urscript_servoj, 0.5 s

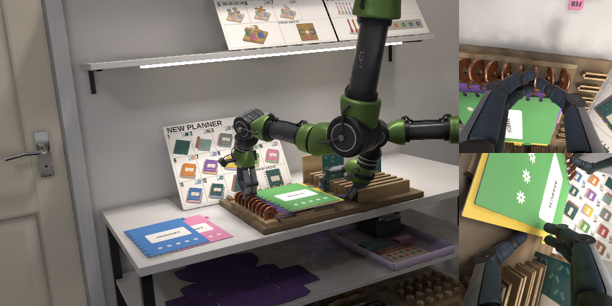R joints -48 -5 95 -4 -73 14, 435 119 838, 69 47 -55, 45 31 84, 26, tips 0 -22 145, 12 21 147, -12 21 146. L joints 18 5 92 14 -62 156, 537 350 848, -4 0 -100, 100 -4 -4, 0, tips 0 8 144, 12 -8 146, -12 -8 146. Torso joints 697. Base. Camera -796 1016 1295, 89 -41 -21, -43 -90 -8
servoj([-0.8362, -0.0952, 1.6522, -0.0715, -1.2682, 0.2515]) # right
rq_move(202) # right
set_thumb([0.000, -0.022, 0.145]) # right
set_index([0.012, 0.021, 0.147]) # right
set_middle([-0.012, 0.021, 0.146]) # right
servoj([0.3219, 0.0874, 1.6138, 0.2496, -1.0860, 2.7303]) # left
rq_move(255) # left
set_thumb([0.000, 0.008, 0.144]) # left
set_index([0.012, -0.008, 0.146]) # left
set_middle([-0.012, -0.008, 0.146]) # left
set_torso([0.697])
set_base([0.000, 0.000, 0.0000])

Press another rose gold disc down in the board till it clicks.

servoj([-0.8318, -0.0976, 1.6516, -0.0684, -1.2615, 0.2397]) # right
rq_move(201) # right
set_thumb([0.000, -0.022, 0.146]) # right
servoj([0.3211, 0.0896, 1.6011, 0.2512, -1.0740, 2.7277]) # left
rq_move(251) # left
set_thumb([0.000, 0.010, 0.144]) # left
set_index([0.012, -0.011, 0.146]) # left
set_middle([-0.012, -0.011, 0.146]) # left
set_base([0.000, 0.000, 0.0002])
